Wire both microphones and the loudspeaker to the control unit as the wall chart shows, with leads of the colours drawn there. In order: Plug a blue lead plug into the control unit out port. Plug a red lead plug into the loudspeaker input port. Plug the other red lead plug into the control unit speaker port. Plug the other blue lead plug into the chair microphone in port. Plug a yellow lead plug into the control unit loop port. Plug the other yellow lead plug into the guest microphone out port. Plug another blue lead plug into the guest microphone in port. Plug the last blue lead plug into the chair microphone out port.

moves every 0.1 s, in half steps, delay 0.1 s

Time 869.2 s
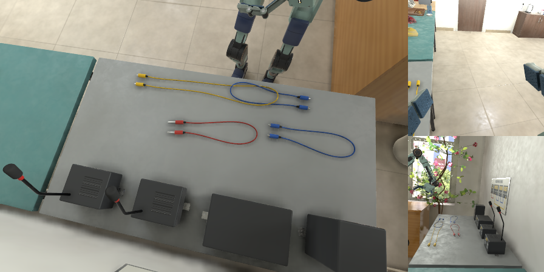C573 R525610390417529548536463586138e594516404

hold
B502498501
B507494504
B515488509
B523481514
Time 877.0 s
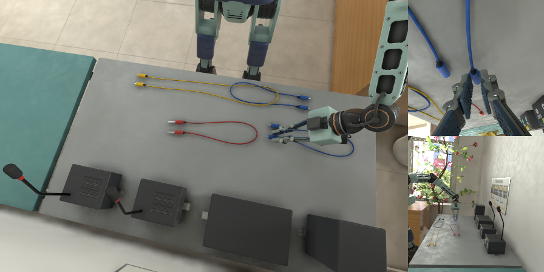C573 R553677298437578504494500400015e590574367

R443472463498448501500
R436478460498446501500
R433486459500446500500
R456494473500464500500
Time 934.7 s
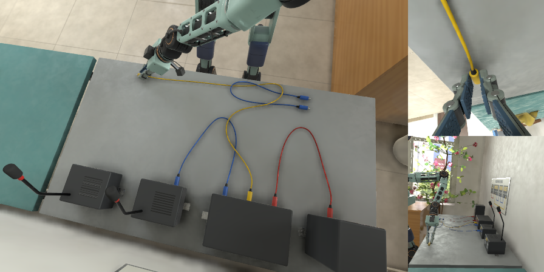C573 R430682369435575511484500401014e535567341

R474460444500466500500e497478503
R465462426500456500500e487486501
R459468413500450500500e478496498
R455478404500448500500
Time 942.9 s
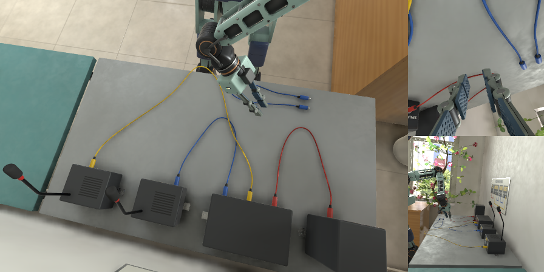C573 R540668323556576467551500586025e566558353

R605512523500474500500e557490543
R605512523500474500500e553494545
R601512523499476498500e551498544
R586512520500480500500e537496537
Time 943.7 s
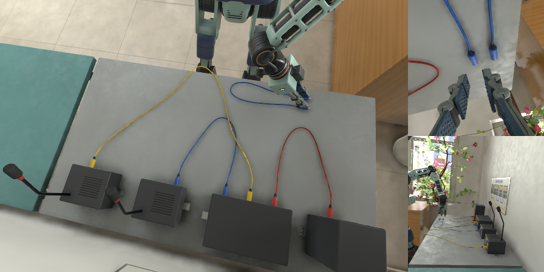C573 R577673330563576485523500597025e586556369

hold
hold
hold
R501506497
R503514497
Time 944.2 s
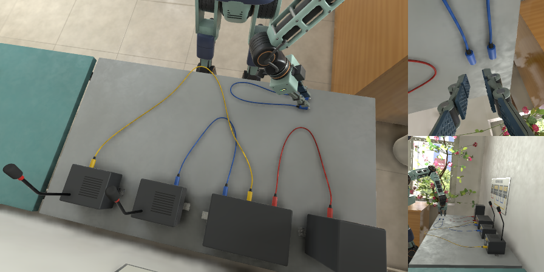C573 R577673331563576485522500597025e587556370

R503526497
R505534496
R505536496501500502500e504532494
R502534499e501532493
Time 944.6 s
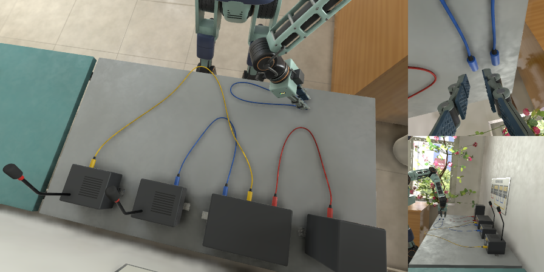C573 R578678330564576485522500598025e586560368

R502524499500500500500e502522495
R499514498
R500508500
hold
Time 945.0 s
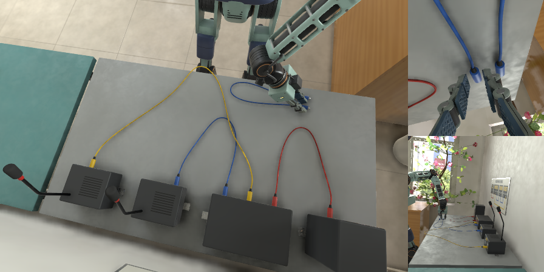C573 R579684329563576486522500598025e587565366

hold
R500500500500500500475
hold
hold
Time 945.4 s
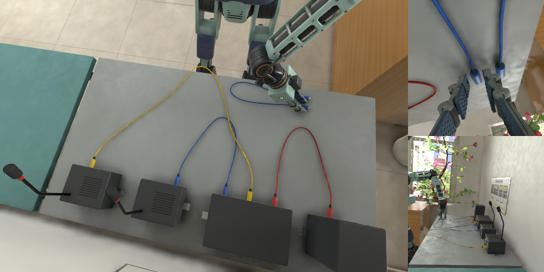C573 R579684329563576486522500598024e587565366

hold
hold
hold
R497492499
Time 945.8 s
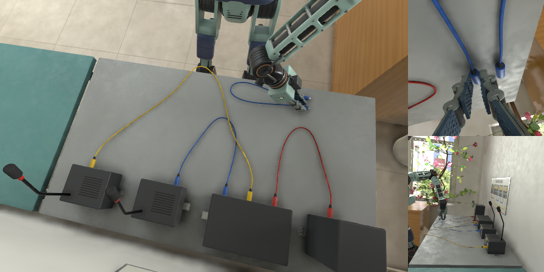C573 R579684329563576486522500598014e587565366

R493484499500502500500
R481472495500506500500
R466462490500510500500
R444462486502516499500e477474486
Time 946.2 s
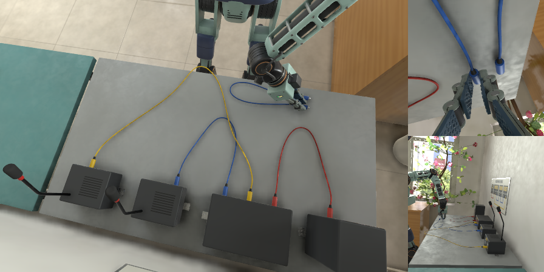C573 R577681329563576484524500597014e586562366

R425464481500522500500e467482477
R409472479500526500500e462490470
R399480477500526500500e454500463
R398486478500526500500e446504458
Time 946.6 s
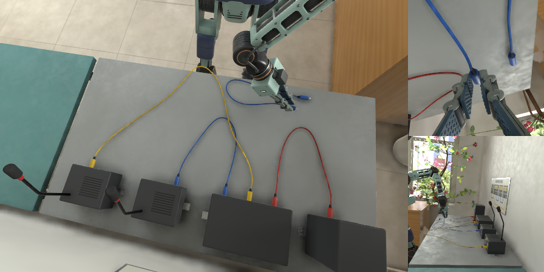C573 R561673325559576475539500592014e579558362

R397488476500526500500e444504459
R395488477500526500500e443506461
R395490477500526500500e442508464
R397492476500526500500e436506466
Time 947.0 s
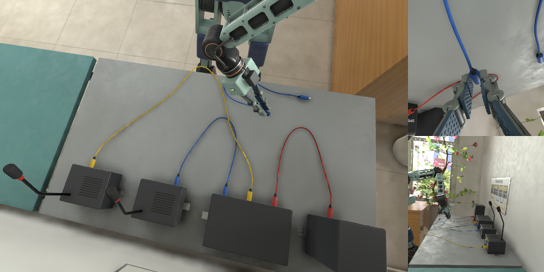C573 R538670321554576464557500582014e567559353

R395492477500528500500e438506470
R394494479501528502500e437506474
R396494479501526502500e441508477
R398496478500526500500e437510479
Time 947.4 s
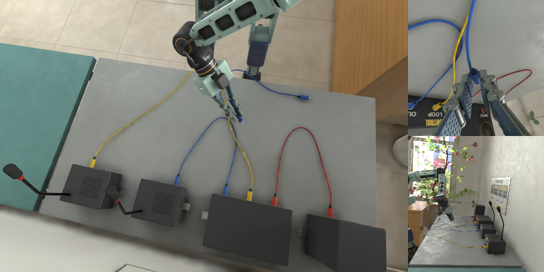C573 R515668316545576454572499569014e552560346

R395498477498528501500e436510481
R395498477499528503500e442510485
R393500477501528502500e441510488
R393502477501528502500e440512491
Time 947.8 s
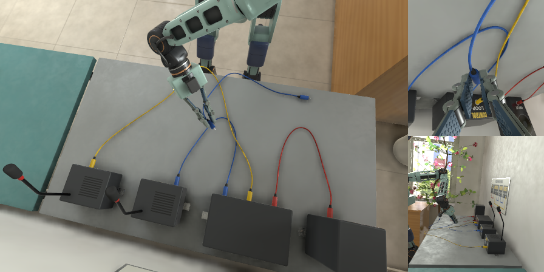C573 R492667312535576445584499554014e538563342

R396502479498526501500e440512492
R396502479499528503500e444512495
R393504477501528502500e446514496
R393504477501528502500e447516498
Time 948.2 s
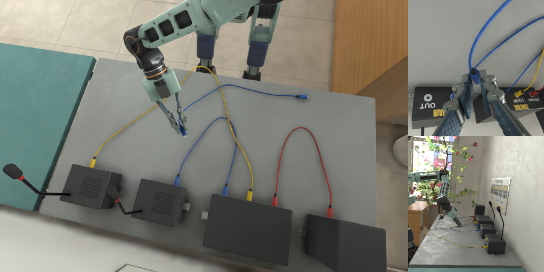C573 R468668307523576440594499535014e525565340

R396506479498528501500e448516500
R398508480498528501500e449518502
R396510479501528502500e450518504
R396510479501526502500e450520506
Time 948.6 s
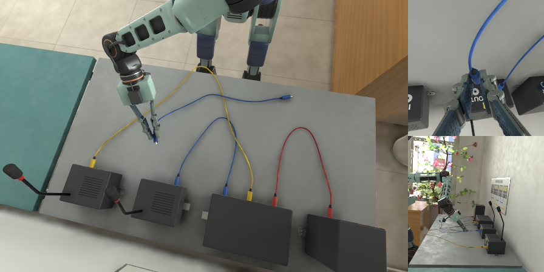C573 R445669303511576436599499515014e512569340

R398512478499528503500e451520507
R409516473499528503500e457522507
R422518468501528502500e469528504
R442518466501526502500
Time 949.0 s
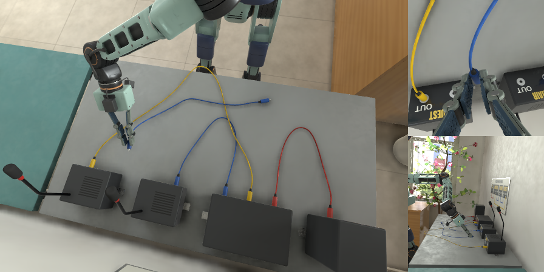C573 R423672298498576436600500496014e501574342

R464520465499522503500
R482516473499516503500
R494512481500510500500
R502504488
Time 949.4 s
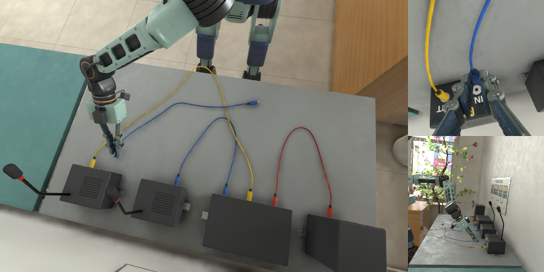C573 R413676291487577437598500480014e498578343

hold
R502500499
hold
hold
hold
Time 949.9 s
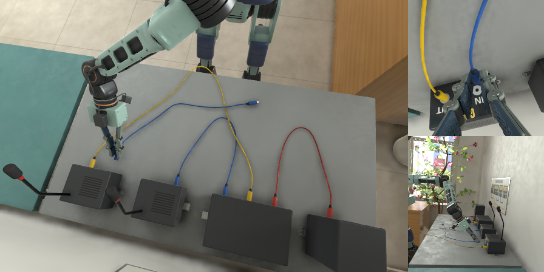C573 R413677290486577437598500478014e499579342

R497500497
R494500492
R490500487498500501500
R489498483
R488498481
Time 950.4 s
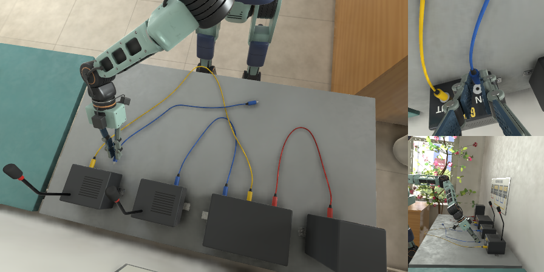C573 R412677288486576437598500478014e497579343

R489498479
R492500480
R494500481
R497500482
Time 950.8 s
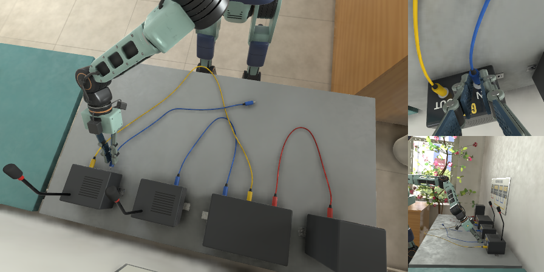C573 R409676284486576437598500478014e495581343

R496498480
R497498477
R496498476
R496498476e501512497
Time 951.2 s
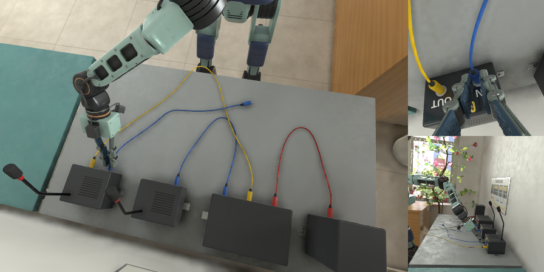C573 R409676281486577438598500478014e494582344

R496498476
hold
hold
hold
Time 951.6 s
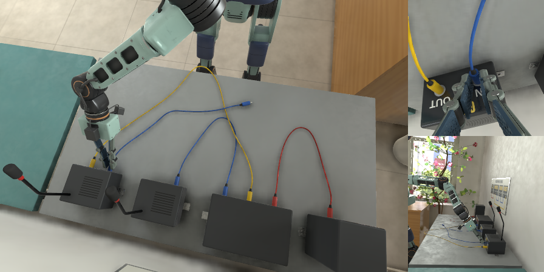C573 R408677280486577438598500478014e494583344

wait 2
R498496484
R499496487
R501496491
R501496497
R502496499
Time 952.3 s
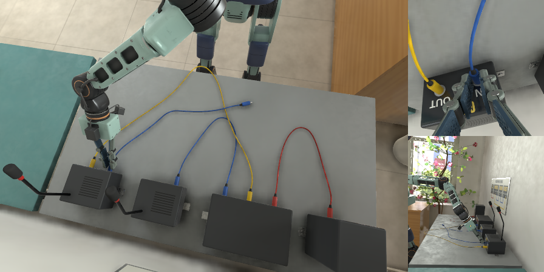C573 R408677280486577438598500478014e494583344

R503498501
hold
R501498502
hold
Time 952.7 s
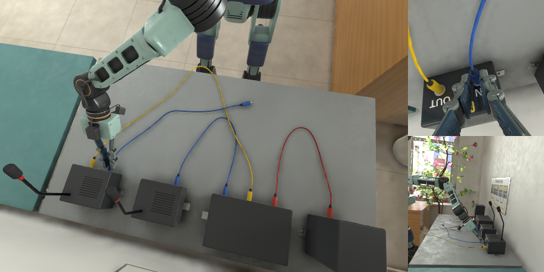C573 R408677280485576437598500478014e494582344

hold
R502498504500500500511
hold
hold
R500500500
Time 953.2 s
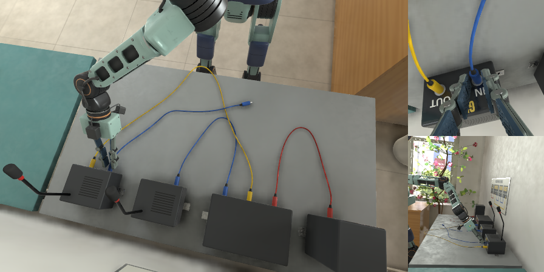C573 R409676280485576437598500478024e495582344

R501498502
R502492506500498500500
R506482515500494500500
R512472528500488500500
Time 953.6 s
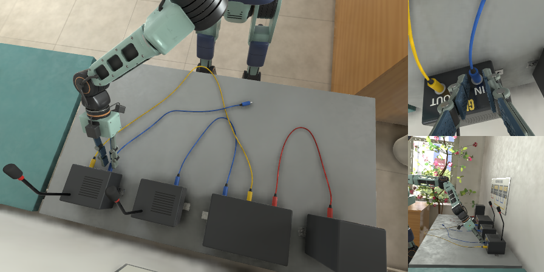C573 R409675281486576436598500479025e495581343

R526468541500478500500
R543468547500468500500
R563472547500460500500e508480499
R580478542502456499500
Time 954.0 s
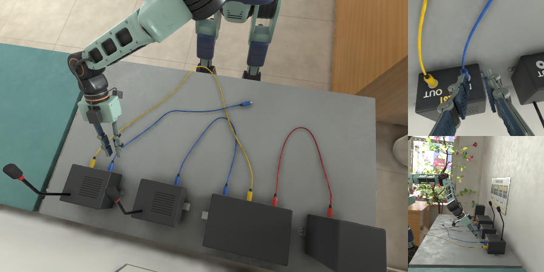C573 R416668290498576435600501497025e496575344

R593486541502454499500
R597490540502452499500
R599492541502450499500e524494494
R601494540502450499500e532496493
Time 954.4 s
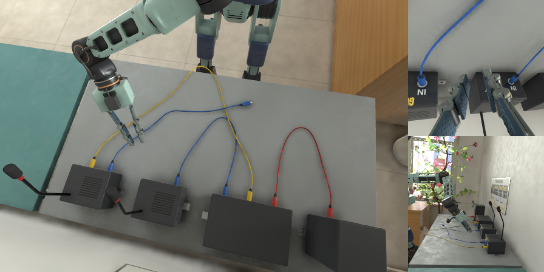C573 R437665299519577439595501531025e501571343

R602496542502452499500e532498493
R599498541501452497500e530500494
R599500541501452497500e536502494
R599504541502452499500e541504494
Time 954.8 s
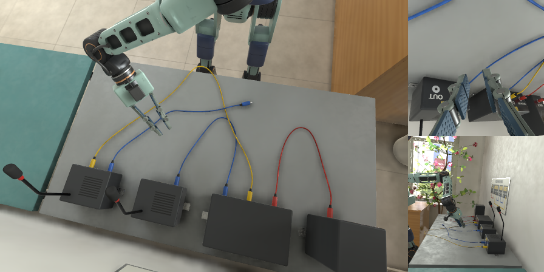C573 R459664308539577449578501562025e508570341

R598506542500450500500e545506494
R598506542500452500500e548508495
R598508543502452499500e549492499
R599510541502452499500e546480502
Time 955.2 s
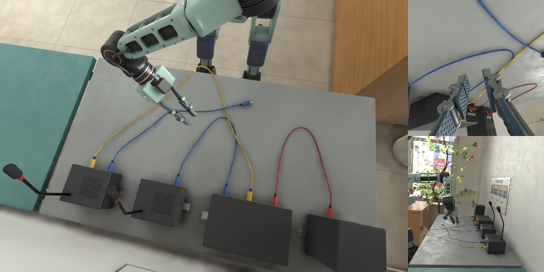C573 R480665316554577466552502586025e519570340

R598512542502452499500e549484503
R598516542502452499500e564500503
R598516542502450499500e570506506
R596518542502452499500e576508510
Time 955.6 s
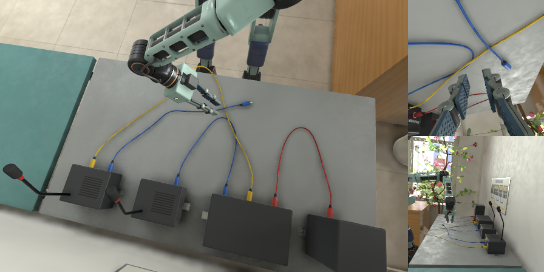C573 R502668325562578488519501598025e531568340

R590518540500456500500e574512512
R579518534500460500500
R561514527502468499500
R540510518502480499500
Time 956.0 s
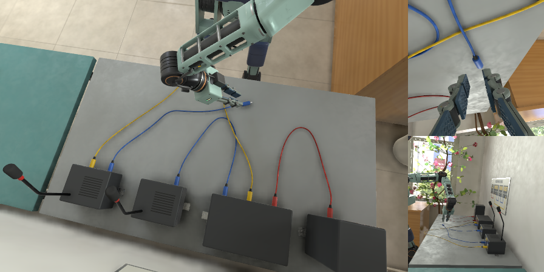C573 R520672333562578508487501599025e547569343

R520506511500490500500
R509502505500496500500
hold
hold
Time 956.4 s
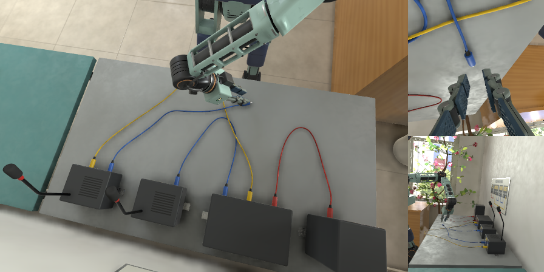C573 R524673335561578513480500598025e552569344

hold
R501506497
R503516497
R506526498500498500500
R507532497
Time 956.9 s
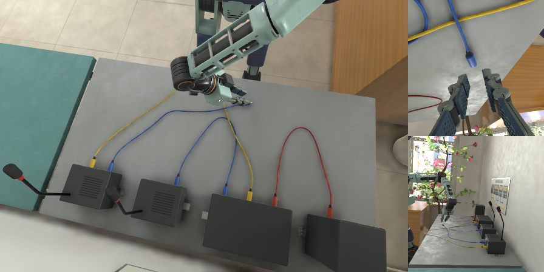C573 R525675334562578513480500598025e552570344

R506536498e498528496
R504534498e501530497
R502524499500500500500e499520498
R500514500
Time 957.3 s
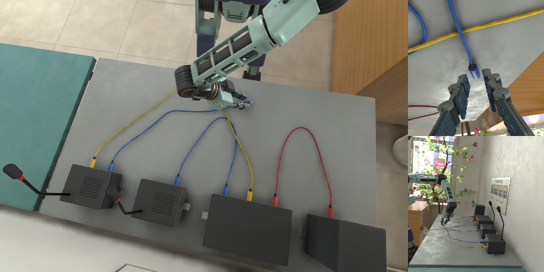C573 R526682334562578514479500598025e552576343

hold
R500502500
R500500500500500500475
R500500500
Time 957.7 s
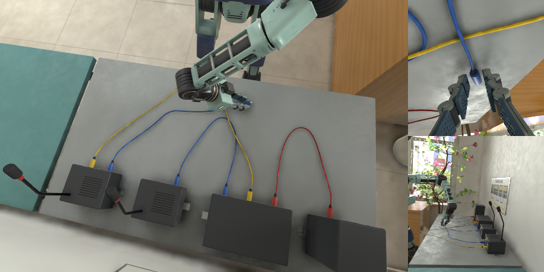C573 R526684334562578514478500598025e551577343

hold
hold
hold
hold
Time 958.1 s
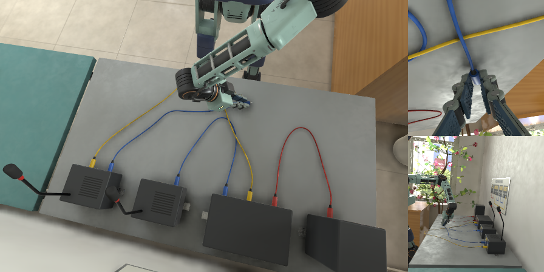C573 R526684334562578514478500598014e551577343

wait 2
R499494498500502500500
R497486497500504500500
R487472490500512500500
R475464482500524500500
R459460469500536500500
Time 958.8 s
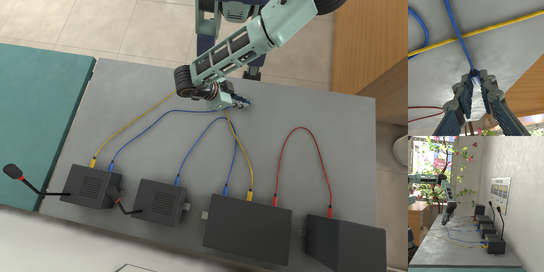C573 R525681333562578511483500599014e551575343

R446462458500546500500e460474493
R434470452502552499500
R425478449500556500500
R422484448500554500500
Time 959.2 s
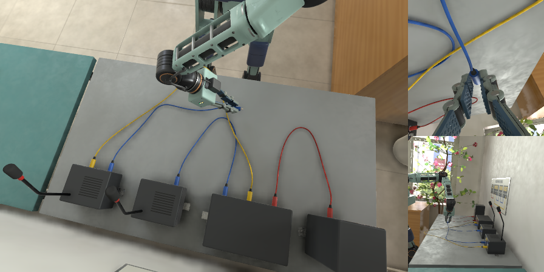C573 R514673325562578490516499599014e542569342

R421486446500556500500e457486496
R420490444500556500500e466494497
R420494444498556501500
R421498446499556503500
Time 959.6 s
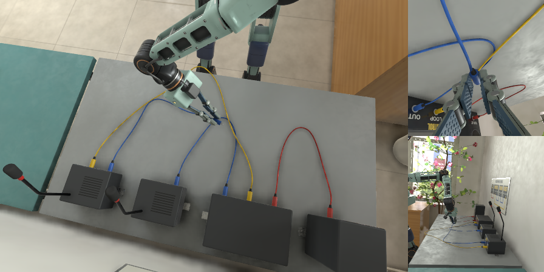C573 R496670313553577466555499584014e531566341

R421500446501556502500
R419502447501556502500
R420506449501556502500e496500500
R421510446499558503500
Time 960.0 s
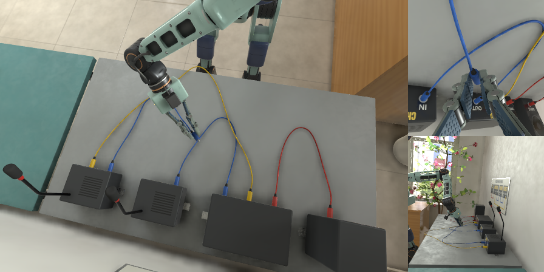C573 R478670302535578447584499554014e525563341

R424514447499556503500
R430518447501556502500
R442520449501556502500e519510499
R461522453501550502500e530512498
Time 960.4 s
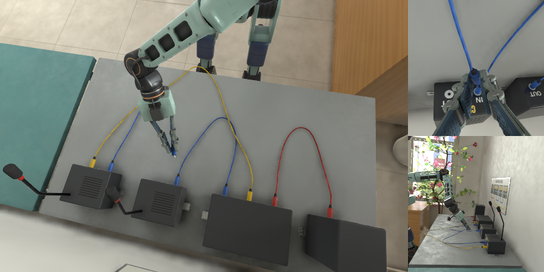C573 R461672290510578438599499514014e524564341

R477520460501544502500e532510500
R490516470501532502500
R498510484501518502500
R501504491499508503500
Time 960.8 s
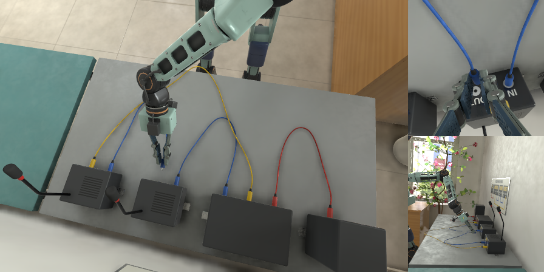C573 R454676282489578438598499482014e529567340

hold
R503502501500500500500
hold
hold
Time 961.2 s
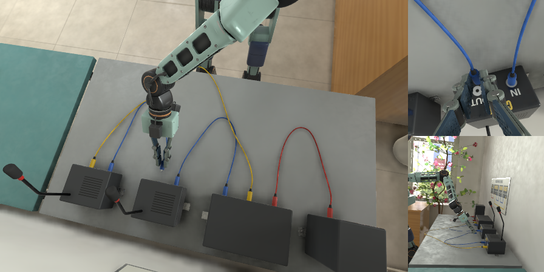C573 R454677281486577438598500478014e530567340

hold
R496500495
R494500492
R490500487
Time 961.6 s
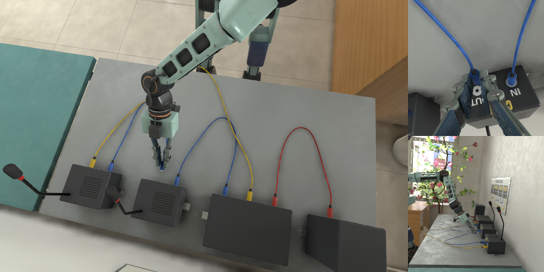C573 R454677280486577438598500478014e530567340

R489498483
R487498479
R489500479
R492500480
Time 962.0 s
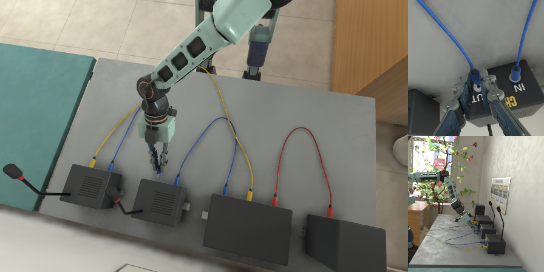C573 R452676276486578438598500478014e527567340

R494498481
R496498480
R496498480
R495498478e499510498
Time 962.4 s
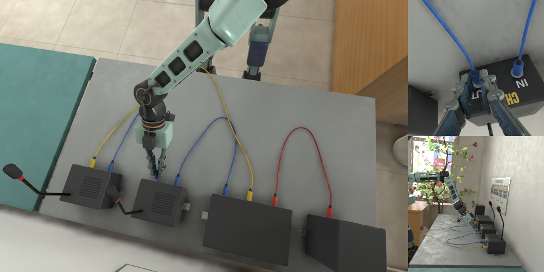C573 R450676272486578439598500478014e525568340

R494498474
R496498474
R497498477
hold
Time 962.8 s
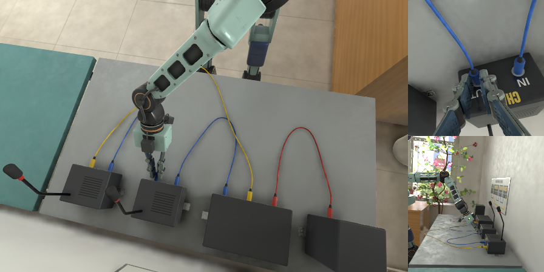C573 R450677270487579440598500478014e524569340

hold
R498496484
R499496487
R499496492
R500498496
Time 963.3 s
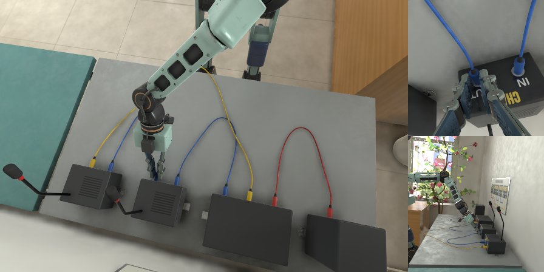C573 R450677271487579440598500478014e524569340

R500498500
R501498502
R501498502498500501500
hold
